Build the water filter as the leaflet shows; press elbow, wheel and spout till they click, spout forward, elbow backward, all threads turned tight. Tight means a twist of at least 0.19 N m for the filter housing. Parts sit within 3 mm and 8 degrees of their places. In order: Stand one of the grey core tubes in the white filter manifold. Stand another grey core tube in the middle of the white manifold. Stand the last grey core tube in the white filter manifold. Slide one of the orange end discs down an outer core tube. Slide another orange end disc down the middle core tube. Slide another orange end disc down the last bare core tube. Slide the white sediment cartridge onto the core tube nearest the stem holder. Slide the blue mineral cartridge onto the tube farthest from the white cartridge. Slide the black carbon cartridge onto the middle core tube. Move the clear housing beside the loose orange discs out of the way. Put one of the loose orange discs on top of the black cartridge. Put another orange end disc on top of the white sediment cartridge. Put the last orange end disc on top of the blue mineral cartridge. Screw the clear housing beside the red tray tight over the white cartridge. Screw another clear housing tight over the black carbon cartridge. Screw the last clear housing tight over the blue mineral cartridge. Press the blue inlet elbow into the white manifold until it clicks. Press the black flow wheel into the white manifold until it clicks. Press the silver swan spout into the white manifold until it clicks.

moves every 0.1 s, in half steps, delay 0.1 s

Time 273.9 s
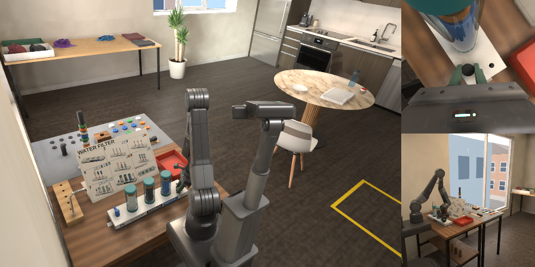C534 R490775506458591494486500599028e507628500

hold
hold
R501496497
R499480498
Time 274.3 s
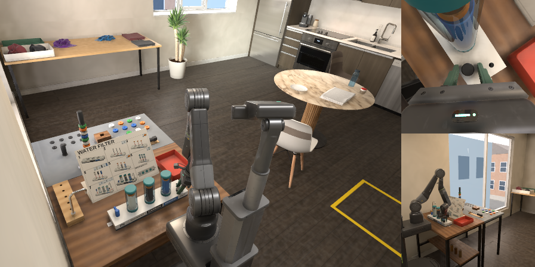C534 R490775506458591494486500599044e507628501

R499458498
R501424497
R498392496
R487372491
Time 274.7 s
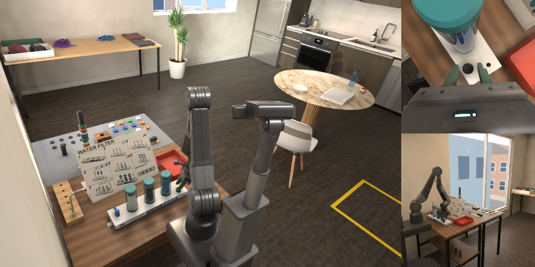C534 R490766506458591494486500599044e508621490

R473366487501498497500
R454372481502494495500
R435382473501492493500
R411408462501488493500
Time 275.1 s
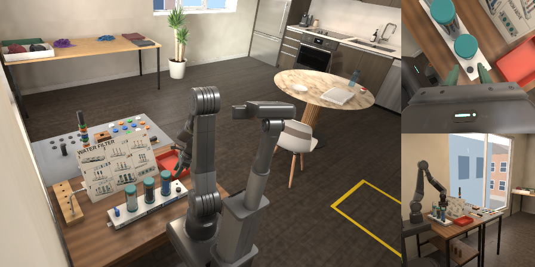C534 R485738504460592495485499599044e514607455

R391436457501486493500
R377468452500486491500
R372490451502486490497
R371502449502484490500
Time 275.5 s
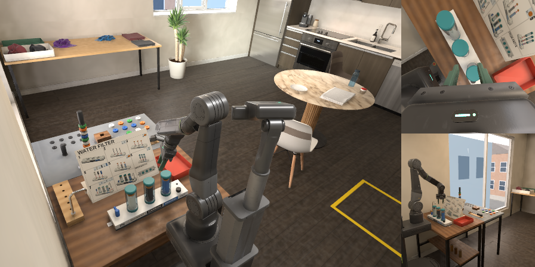C534 R463724495468594492476500597044e516605441

R370504447502484490500
R370506447504484491500
R371506449504484491500
R371506449503484492500
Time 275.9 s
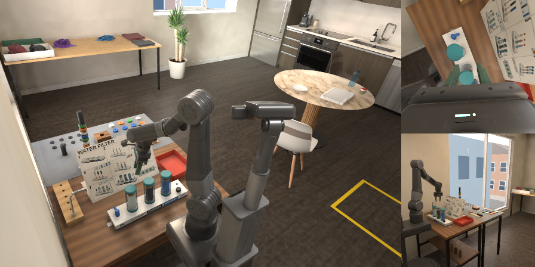C534 R436724485477597492465499594041e504607444

R371506449502484490500
R371506449504484491500
R371506449504484491497
R374504450504484491497
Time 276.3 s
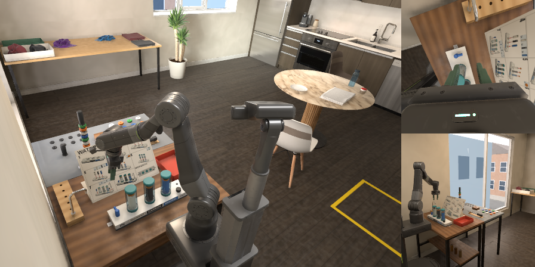C534 R408725474485599493454500589041e484612444

R374508450504486491500
R376514451505486493500
R383522454505486493500
R408538464504488496500
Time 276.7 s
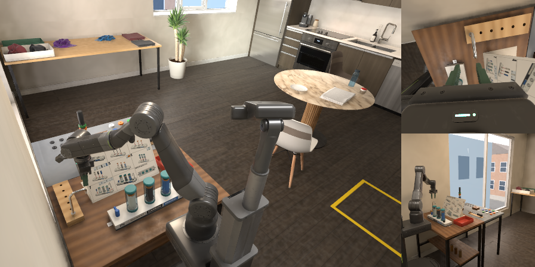C534 R381727463494600496445500583038e462623441

R436550476503492496500
R470542489502496499500
R492528497
R504514498
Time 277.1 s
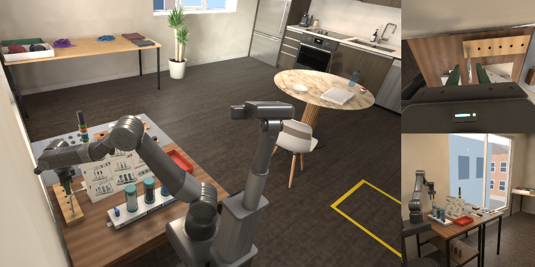C534 R365736458498600498440500580038e447635439

R504506498
hold
R503500501
hold
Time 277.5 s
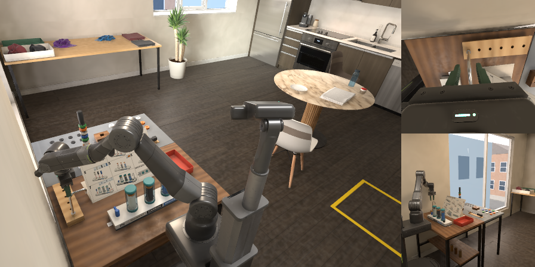C534 R365738458497600498440500580038e446635438

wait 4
R504496500
hold
R504498500
hold
hold
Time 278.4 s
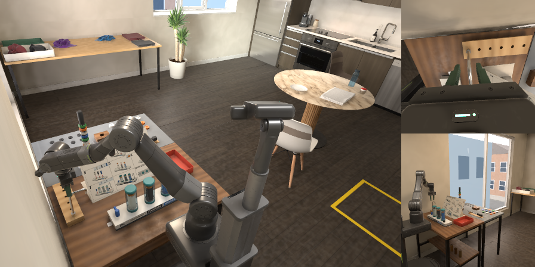C534 R366738458497600498440500580038e447635439

R503510501
R504526503500500500496
R502542504
R502552504500500500491
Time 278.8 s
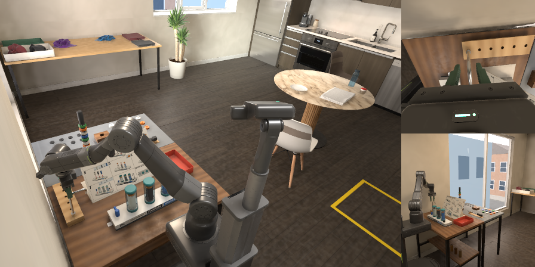C534 R366742458497600498440500580036e445636439

R503556501
R504554500
R502540499
R502526499
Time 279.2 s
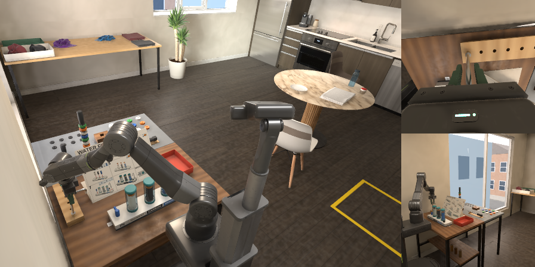C534 R366754459498600498440500580029e441641439

R502510499
R502502499501500502497
hold
hold
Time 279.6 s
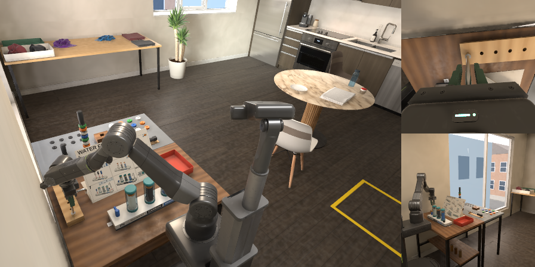C534 R366757458497600498440499580029e439643439

hold
R504498500500500500474
hold
hold
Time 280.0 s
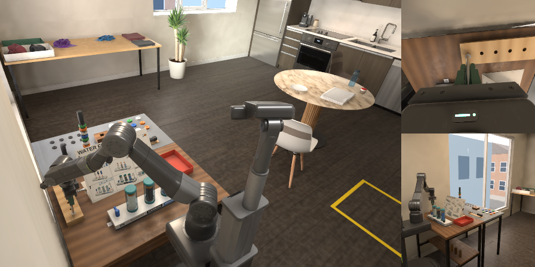C534 R366757458497600498440499580011e439643439

hold
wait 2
R503480501
R503460501
R502436499
